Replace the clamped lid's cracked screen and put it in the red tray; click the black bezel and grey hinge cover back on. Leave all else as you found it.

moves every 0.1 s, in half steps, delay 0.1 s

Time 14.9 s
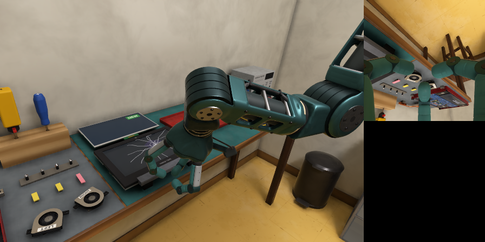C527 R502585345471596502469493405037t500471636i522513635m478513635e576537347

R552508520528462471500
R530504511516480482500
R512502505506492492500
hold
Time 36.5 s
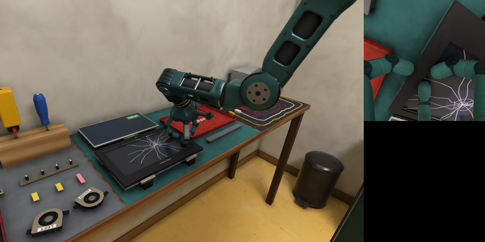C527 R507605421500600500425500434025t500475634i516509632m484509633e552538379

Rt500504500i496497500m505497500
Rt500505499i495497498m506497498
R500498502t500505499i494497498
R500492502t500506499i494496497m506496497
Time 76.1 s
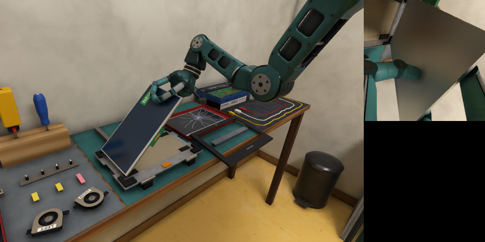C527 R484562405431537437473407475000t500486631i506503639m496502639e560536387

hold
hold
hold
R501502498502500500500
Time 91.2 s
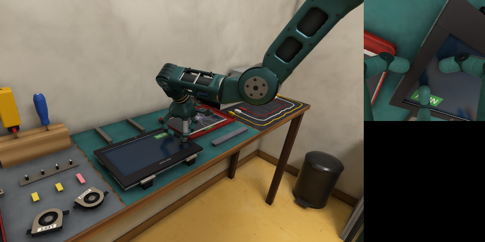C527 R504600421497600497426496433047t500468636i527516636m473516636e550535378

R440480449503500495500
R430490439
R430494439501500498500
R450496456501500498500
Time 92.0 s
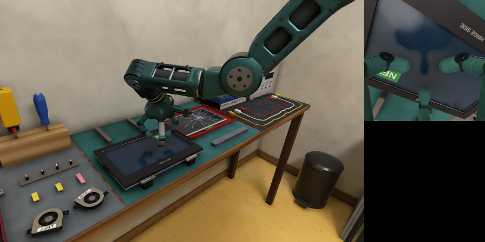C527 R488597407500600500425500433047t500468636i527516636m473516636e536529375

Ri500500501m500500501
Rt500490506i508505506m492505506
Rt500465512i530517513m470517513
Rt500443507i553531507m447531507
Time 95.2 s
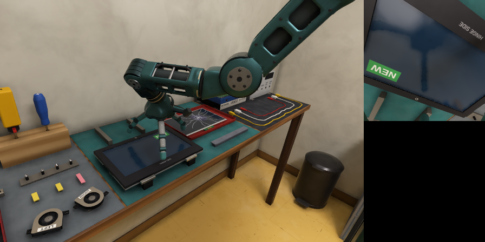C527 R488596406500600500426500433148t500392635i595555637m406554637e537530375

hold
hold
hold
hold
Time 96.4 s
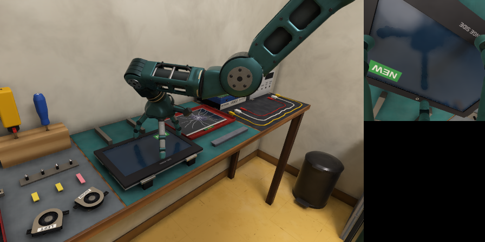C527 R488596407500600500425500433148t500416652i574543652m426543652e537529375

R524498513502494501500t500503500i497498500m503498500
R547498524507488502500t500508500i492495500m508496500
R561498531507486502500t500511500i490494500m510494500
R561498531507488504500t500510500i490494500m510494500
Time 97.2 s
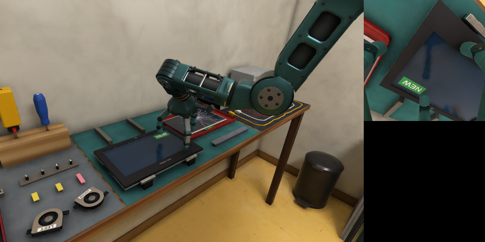C527 R507596417495600508436503423112t500433653i554531653m446531653e558539371

R559498531507488502500t500507500i490494500m510494500
R561498531507486504500t500508500i490494500m510494500
R559498531509486504500t500508500i490494500m510494500
R559498531509488502500t500509500i490494495m510494495
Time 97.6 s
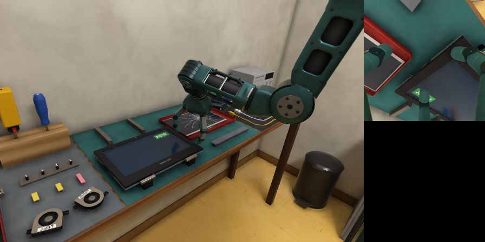C527 R519595424491599512444505417088t500442653i543525653m457525653e570542367

R559500531507488502500t500509500i490494491m510494491
R558500529507488504500t500509500i490494487m510494487
R558498529509488504500t500510497i491495488m509495488
R559498531509488502500t500512491i497498493m503498493
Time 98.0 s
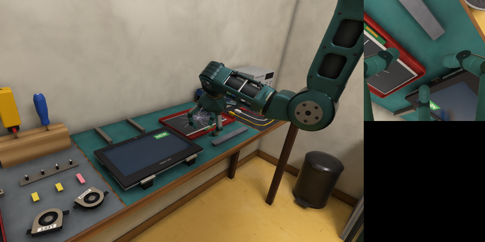C527 R531595430488598516451508413060t500453652i529517640m471517640e579543362

R559498531507488502500t500512488i498499496m502499496
R559498531507488504500t500512488i501500500m499501500
R559498531509488504500t500509497i494497497m506497497
R559500531509488502500t500498502i499499499m501499499
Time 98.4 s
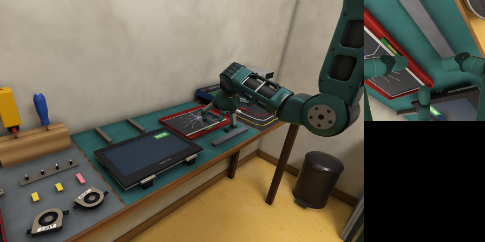C527 R543594437484597519459511410047t500468639i527516637m472516637e584543356

R557504530507488502500t500499499
R552510529507488502500t500501497i498499499m502499499
R542526521507492502500t500508495i491495495m509495495
R530538513504494501500t500502497i501501501m499501501
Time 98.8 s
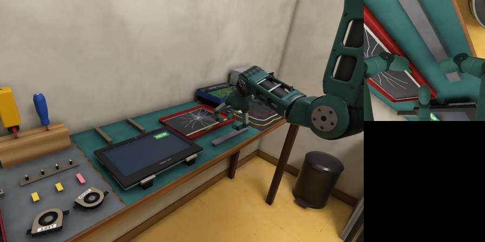C527 R553597443480595522466514407040t500469638i524514635m476514635e584543353

R514536507
R505526503
hold
R500504500
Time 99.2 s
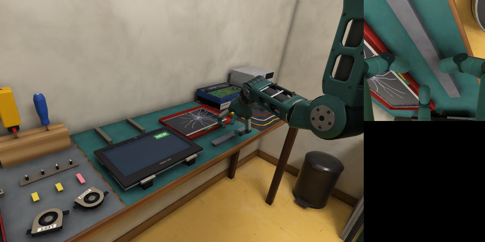C527 R555602444480595523467515407045t500469637i527515636m473515636e584543352

hold
hold
R500512502492500492500
R501524504484500485500
R499528504482500486500
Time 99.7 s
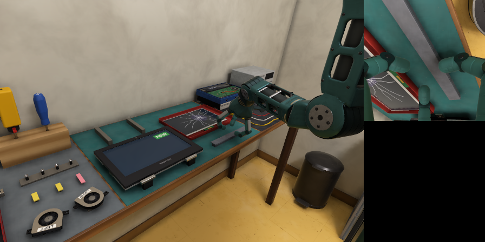C527 R556605444484597518468512406045t500469637i527515637m473515637e582543356

R500526502487500489500
R500522500
R501516498
R500508500
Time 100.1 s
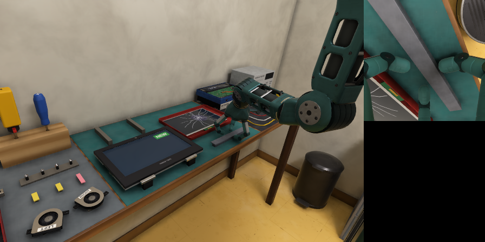C527 R556609444489599512468508406046t500469637i527515637m473515637e581543360

hold
hold
hold
R500500500
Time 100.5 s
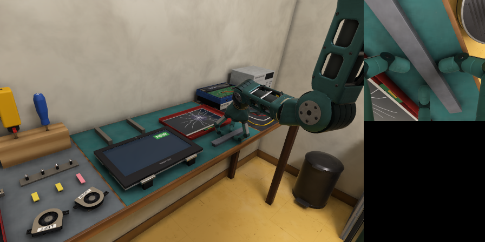C527 R556610444489599512468508406046t500469637i527515637m473515637e581543360

Rt500504500i498499500m503499500
Rt500506500i496497500m504497500
hold
Rt500504500i496497500m504497500
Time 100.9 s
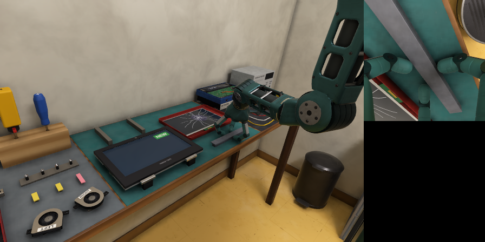C527 R556610444489599512468508406037t500474637i524514637m476514637e581543360

Rt500503500i496497500m504497500
Rt500503500i499499500
Rt500499499i498499499m502499499
Rt500502497i494496496m505497496
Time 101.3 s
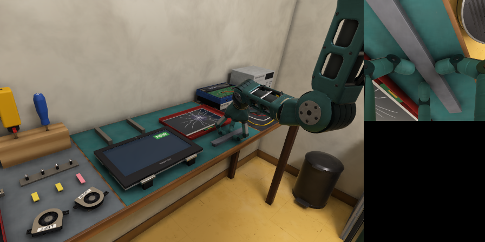C527 R556610444489599512468508406033t500476637i522513637m479512637e581543360

Rt500505496i490494494m509495494
Ri489494494m509495494
R500496500t500506497i488493493m510494494
R500476500505500505500m509495495
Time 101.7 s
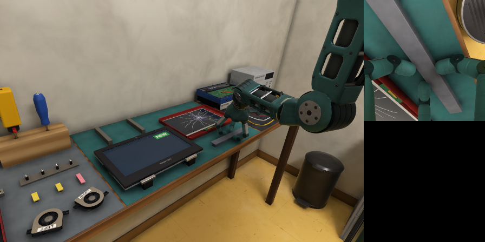C527 R556610444489599512468508406030t500478635i523513637m481511635e581543360

R501456498511500510500
R501454498511500510500
R501466498508500508500
R500482500
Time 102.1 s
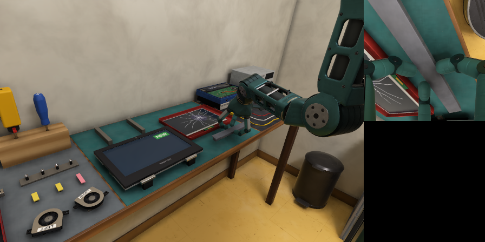C527 R556601444483597519468512406029t500479634i523513637m482511635e583543355

R500494502502500501500
hold
hold
hold
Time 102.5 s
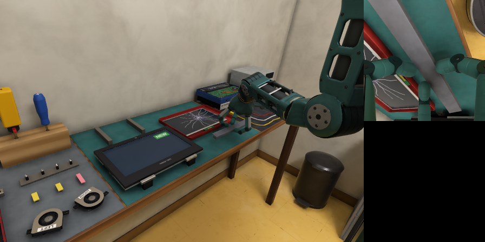C527 R556601444483597520468513406029t500479634i523513637m482511635e583543354

hold
R500500498
hold
R498502500
hold
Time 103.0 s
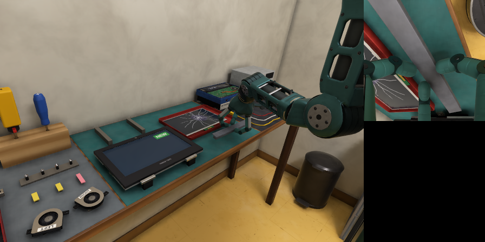C527 R556601444483597520467513406029t500479634i523513637m482511635e583543354

hold
hold
R472488470498500499500
R442476440t500503499i486493492m509496495
R426478423498498499500m509496495
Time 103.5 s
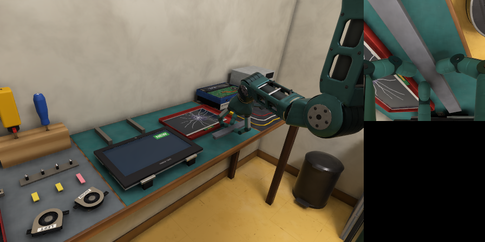C527 R552599440483597519468512406029t500479634i523513637m482511635e585543352

R426486423498498499500m509496496
R426496423m509497495
R424500424496500499500m509497495
R424502424m509497495
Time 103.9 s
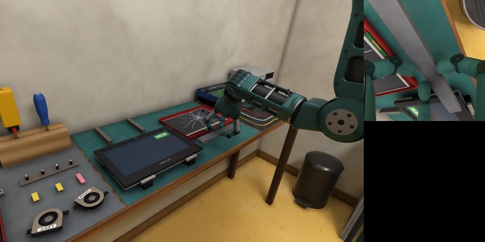C527 R537597424484597518468513406029t500479635i523513637m482511635e589542353

R424500424498498499500m509497495
R426502423498498499500m509497495
R424502424m509497495
R423502422496498501500m509497495
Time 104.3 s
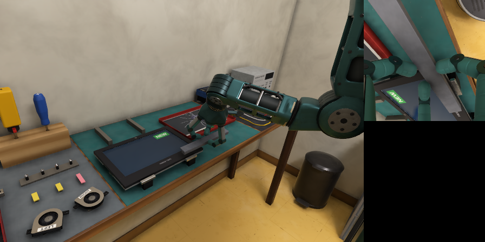C527 R522597409485597517469512406029t500479635i523513637m482511635e586543359

R423502422496498499500m509497495
R424502424m509497495
R424502426496498499500m509497495
R432504430493498498500m509497495
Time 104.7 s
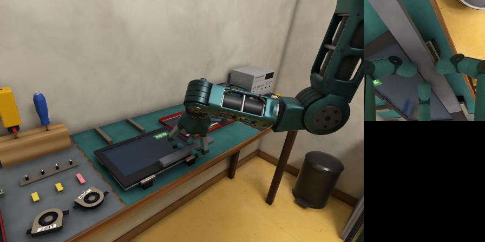C527 R507598393486598516470511405029t500479635i523513637m482511635e573543361

R442508440490500494500i486493491m510497494
R462514464490500492500i486493491m510497494
R485514487490500492500m510498495
R498510500492500494500i486493491m510498495
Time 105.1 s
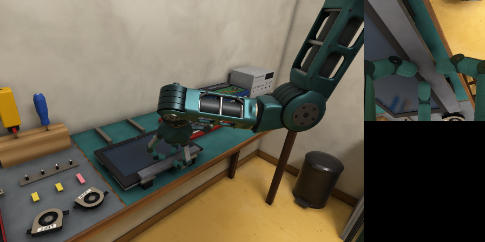C527 R497600382490599511471507405029t500479635i523513637m482511635e563541360

Ri486493491m510498495
R500500502498500500500i486493491m510498495
Ri486493491m510498495
Ri486493491m510498495
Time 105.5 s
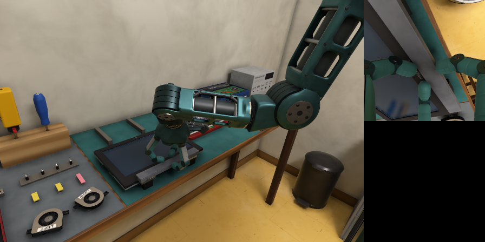C527 R497601383492599508471505405029t500479635i523513637m482511635e562541361

R501506498501498498500i486493491m510498495
R504512499503498497500i486493491m510498495
R504510501503500497500i486493491m510498495
R505506505i486493491m510498495
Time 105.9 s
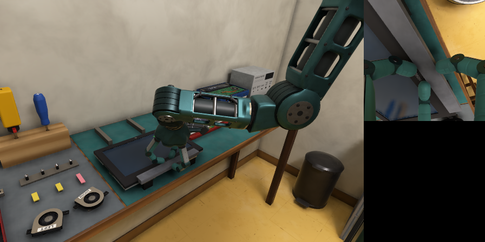C527 R497602382493599509472507404029t500479635i523513637m482511635e562541361

R503504505499500502500i486493491m510498495
R503506503497500503500i486493491m510498495
R500504502497500503500i486493491m510498495
R499502502i486493491m510498495
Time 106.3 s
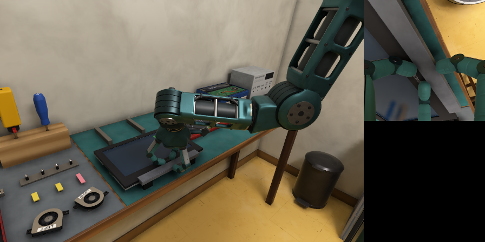C527 R497603383492599508471505404029t500479635i523513637m482511635e563541361

R499502502i486493491m510498495
Ri486493491m510498495
Ri486493491m510498495
Ri486493491m510498495
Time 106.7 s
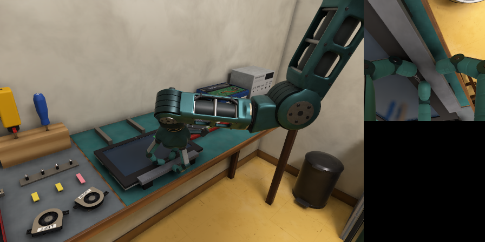C527 R497604383492599507471505404029t500479635i523513637m482510635e563541361

Rt500502499i489495494m508499496
Rt500501500i496498498m503500499
Rt500499500i501500500m499500500
Rt500498500m499501500
Rt500497500i502501500m498501500
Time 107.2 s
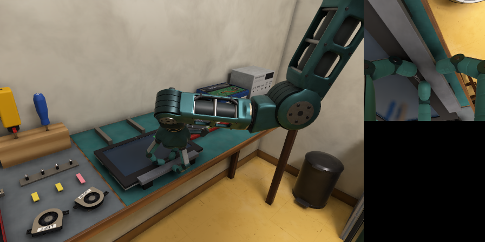C527 R497604383492599507471505404030t500479635i523513637m482511636e563541361

Rt500497500i502501500m497501500
Rt500494500i505503500m493504500
Rt500493501i503502500m492505501
Ri501501499
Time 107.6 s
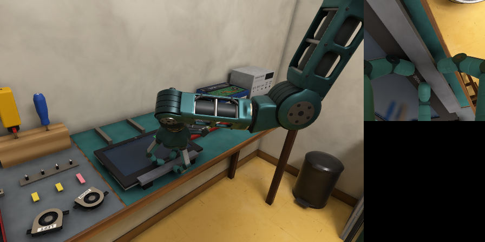C527 R497604383492599507471505404039t500474635i527515637m477513636e563541361

Rm497502500
R500498500
R506490492
R512484483
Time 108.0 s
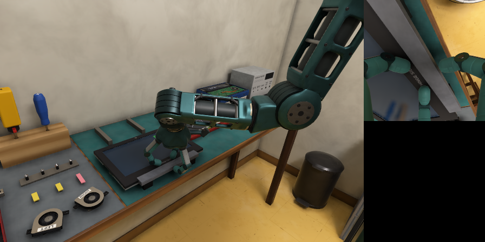C527 R497603383492599507471505404046t500469636i527516637m473516636e563541361

R517492477m500500501
R520508479
R513518487
R505522495
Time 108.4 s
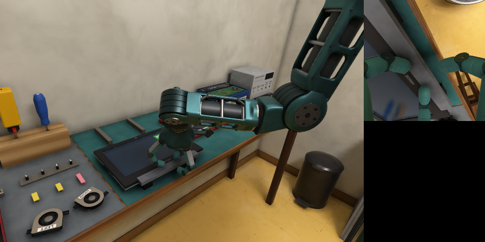C527 R501603379491599508471505404046t500469636i527516636m473516636e566542360

R503526497
R503532497t500499502
R504538499m501500502
R503542497t500500504m501500503
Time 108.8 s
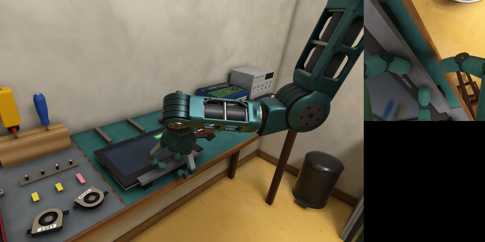C527 R500604379490599509471505405046t500469633i527516636m472516634e566542360

R503540497t500500506m501499505
R494504501500500500500t500499507i501500500m500500506
Rt500499508
Rt500498506m499500505
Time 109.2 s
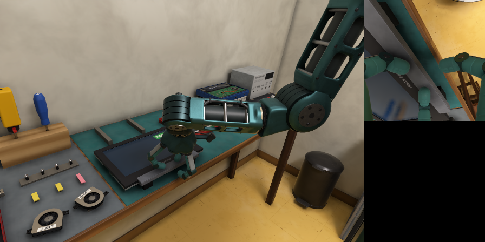C527 R500603379489599510470506405046t500469636i527516637m473515636e567542360

Rt500497505
R498512500
R498512500t500496504m497502503
R498512500m496502502
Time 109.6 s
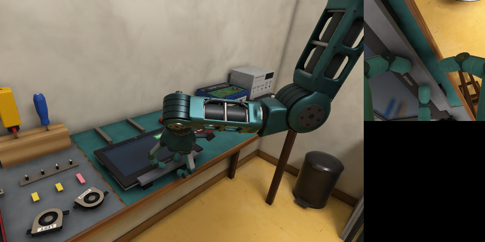C527 R500603379488599510470506405045t500470637i528516637m474515637e566542360

R498510500t500495504
R498508500m495503502
R500506502t500495503
R500504502t500495503
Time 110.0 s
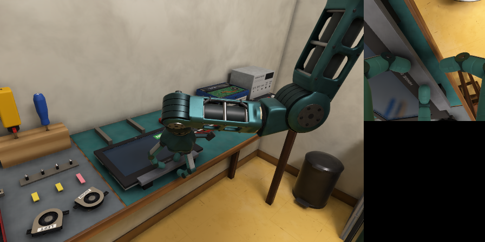C527 R500603379489599510470506405046t500469637i528516637m473516638e567542360

R500502502t500495503m497502501
Rt500495502m498501500
R509492502500500498500t500491505i504502505m494503505
R521468501t500485510i506503509m496503507
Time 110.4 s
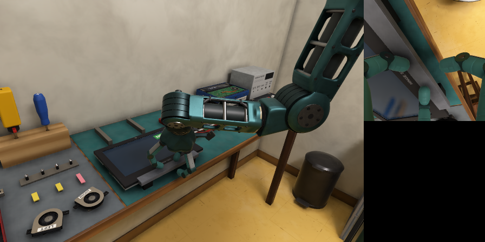C527 R500602379489599510471506405050t500467638i528516637m470518639e567542360

R538450503504500501500t500492507i505503508m497502506
R557444505513500509500t500500502
R569448506518502514500t500505499
R574450507518502516500m501499500
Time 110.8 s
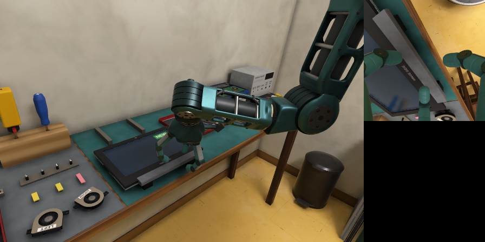C527 R509593380486598515470510405064t500458646i533519645m466520645e580543360

R561458506516502515500t500502499
R536474506511502510500
R515490503
R502498501502500500500
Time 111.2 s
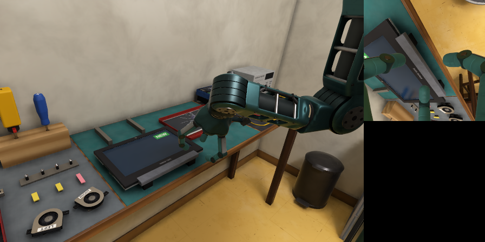C527 R519585381477594524467516407061t500461645i533519645m466519645e590542362

R500500500502500500500
hold
hold
hold
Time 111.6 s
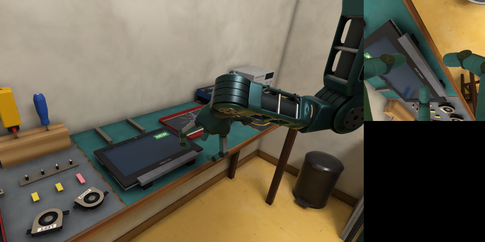C527 R519585381477594525467517407061t500461645i533519645m466519645e591542362

hold
hold
hold
hold
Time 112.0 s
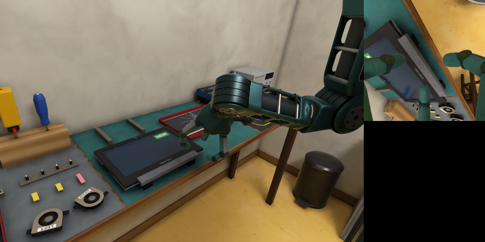C527 R519585381478594525467517407061t500461645i533519645m466519645e591542362

hold
hold
hold
hold
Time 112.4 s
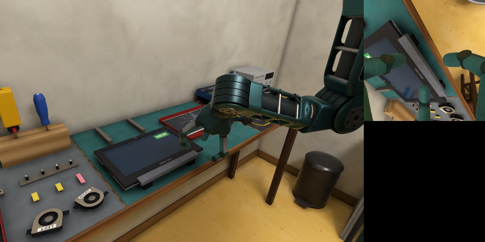C527 R519585381478594525467517407061t500461645i533519645m466519645e591542362

hold
hold
hold
hold
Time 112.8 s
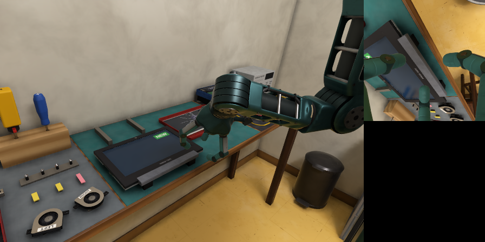C527 R519585381478594525467517407061t500461645i533519645m466519645e591542362

done
